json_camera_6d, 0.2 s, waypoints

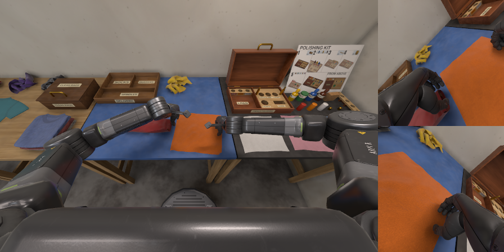R 167 26 727, 0 58 81, 0 -81 58, 33, tips 15 23 124, 21 71 125, 4 71 125, -12 71 121, -27 74 109. L -74 -30 678, 0 59 81, -21 79 -57, 33, tips 15 -23 124, 21 -71 126, 4 -71 125, -13 -71 122, -28 -73 109. Base. Head 0 54. Camera 624, 0 -58 -82
{"right": {"position": [0.167, 0.026, 0.727], "rotation": [-1.000, 0.001, -0.003, -0.003, -0.812, 0.583], "gripper": 0.033, "thumb": [0.015, 0.023, 0.124], "index": [0.021, 0.071, 0.125], "middle": [0.004, 0.071, 0.125], "ring": [-0.012, 0.071, 0.121], "little": [-0.027, 0.074, 0.109]}, "left": {"position": [-0.074, -0.030, 0.678], "rotation": [0.978, 0.169, -0.120, -0.207, 0.793, -0.573], "gripper": 0.033, "thumb": [0.015, -0.023, 0.124], "index": [0.021, -0.071, 0.126], "middle": [0.004, -0.071, 0.125], "ring": [-0.013, -0.071, 0.122], "little": [-0.028, -0.073, 0.109]}, "base": [0.000, 0.000, 0.000], "head": [0.000, 0.951]}

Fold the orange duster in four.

{"right": {"position": [0.183, 0.024, 0.730], "rotation": [-1.000, -0.003, -0.004, 0.000, -0.812, 0.583], "gripper": 0.034, "thumb": [0.014, 0.022, 0.124], "index": [0.021, 0.072, 0.125], "middle": [0.003, 0.071, 0.125], "ring": [-0.012, 0.071, 0.121], "little": [-0.027, 0.073, 0.109]}, "left": {"position": [-0.073, -0.030, 0.677], "rotation": [0.978, 0.171, -0.121, -0.209, 0.794, -0.570], "gripper": 0.034, "thumb": [0.015, -0.023, 0.124], "index": [0.022, -0.071, 0.125], "middle": [0.004, -0.072, 0.125], "ring": [-0.012, -0.071, 0.122], "little": [-0.028, -0.073, 0.110]}, "base": [0.000, 0.000, 0.000], "head": [0.000, 0.950]}
